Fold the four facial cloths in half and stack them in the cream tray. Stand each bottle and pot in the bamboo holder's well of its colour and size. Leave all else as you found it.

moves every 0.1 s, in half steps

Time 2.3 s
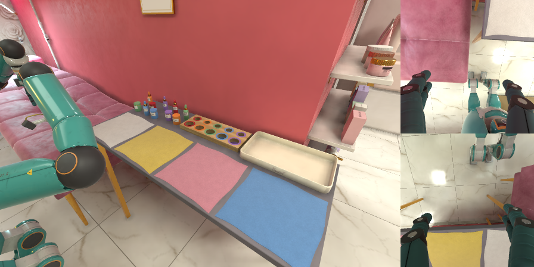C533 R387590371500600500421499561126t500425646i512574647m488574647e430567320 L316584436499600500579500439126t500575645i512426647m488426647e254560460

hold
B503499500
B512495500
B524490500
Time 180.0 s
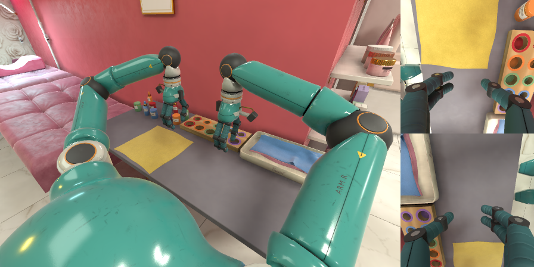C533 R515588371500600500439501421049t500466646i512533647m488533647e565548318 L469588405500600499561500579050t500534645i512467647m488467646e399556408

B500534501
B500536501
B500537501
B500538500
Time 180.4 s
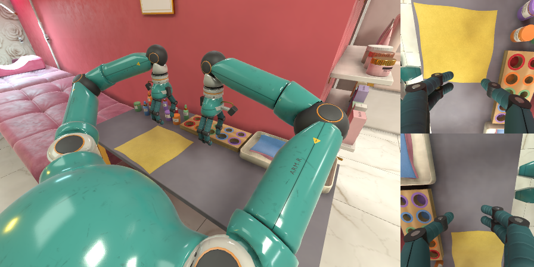C533 R503588380500600500439501421049t500466646i512533647m488533647e553548328 L457588414500600499561500579050t500534645i512467647m488467646e386556417

B500538500
B500537501
B500536501
B500535501
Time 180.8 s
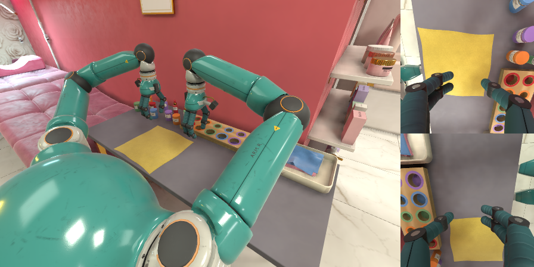C533 R490588390500600500439501420049t500466646i512533647m488533647e540548338 L443588424500600499561500579050t500534645i512467647m488467646e373556427

B500533500
B500531500
B500528500
B500524501
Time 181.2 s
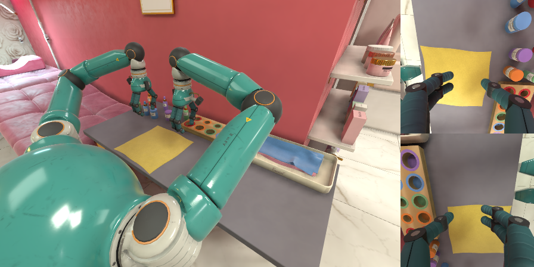C533 R480588398500600500439501420049t500466646i512533647m488533647e529548346 L434588431500600499561500579050t500534645i512467647m488467646e362556435

B500520501
B500516500
B500512500
B500507500
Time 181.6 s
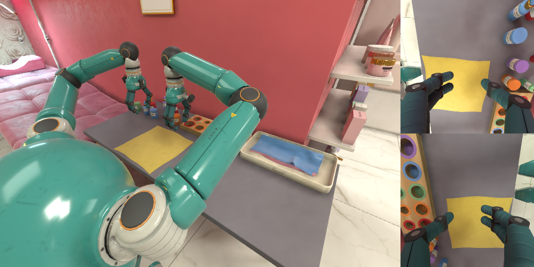C533 R473588403500600500440501420049t500466646i512533647m488533647e523548350 L426588437500600499561500580050t500534645i512467647m488467646e356556439

hold
hold
hold
hold
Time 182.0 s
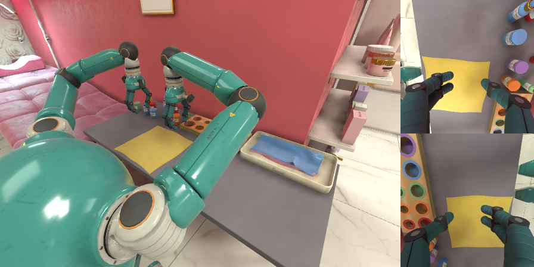C533 R473588403500600500440501420049t500466646i512533647m488533647e523548351 L426588437500600499561500580050t500534645i512467647m488467646e356556439

hold
R499506497 L499506497
R496514494499500502500 L496516494499500502500
R492526492497500503500 L494526493497500501500
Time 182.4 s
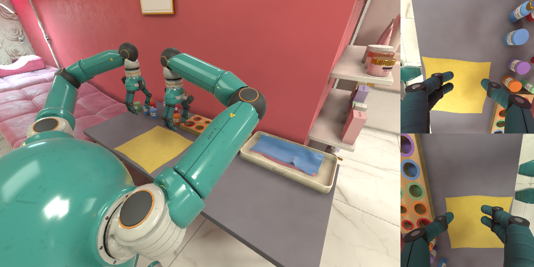C533 R472589403500600500440500420049t500466646i512533647m488533647e523549351 L426589437500600499561501580050t500534645i512467647m488467646e355556439

R490534489 L493534490497500503500
R488538488497500503500 L490538487497500503500
R489538486497502503500 L491540485497500503500
R489540486497502503500 L490540487497500503500
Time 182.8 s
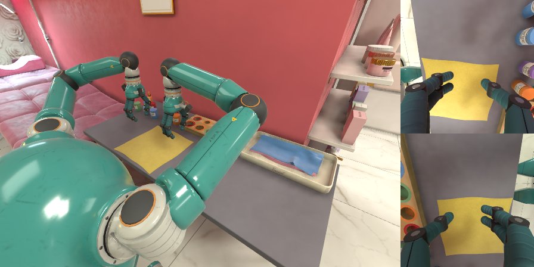C533 R470597400498600498439497421049t500466646i512533647m488533647e525553351 L424598434498600497561504579050t500534645i512467647m488467646e353558439

R489542486497500503500 L490540487497502503500
R488540488496500505500e506516501 L492542488497502503500
R490540489496500505500 L494542489497500503500
R491542490497500503500 L493542490497500503500
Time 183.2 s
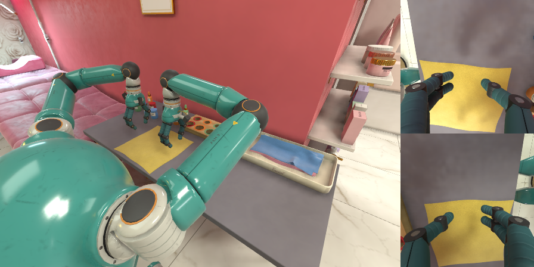C533 R467605398496600495439494421049t500466646i512533647m488533647e526557352 L422606431496600495561507579050t500534645i512467647m488467646e351561439

R492542492497500503500 L494542493495500502500
R494542493497500503500 L495542496497500503500
R495540496 L497538497
R497530497 L497530497
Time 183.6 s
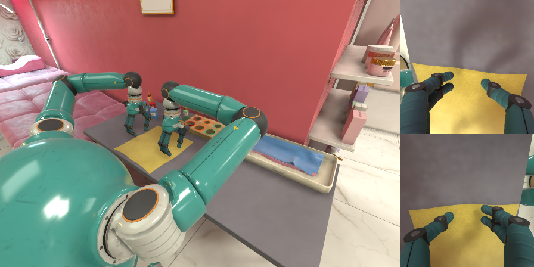C533 R466615396494600493439490421049t500466646i512533647m488533647e527563353 L421616430494599492561510579050t500534645i512467647m488467646e350563440

R499520497 L497522497
R498514499 L498516499
R500512500 L500510500
L500506500
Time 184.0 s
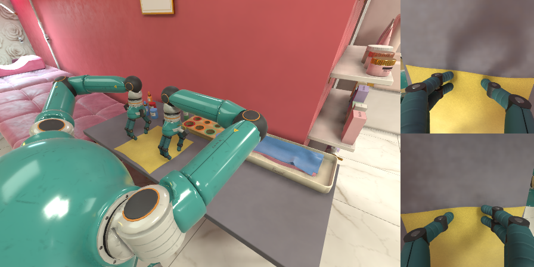C533 R466619396494600493439490421049t500466646i512533647m488533647e527565353 L421619429494600492561510579049t500534645i512467647m488467646e350564440

R500504500
R498502499 L499504497
R497502497t500499500 L497504497
R496502494 L496504494t500501501
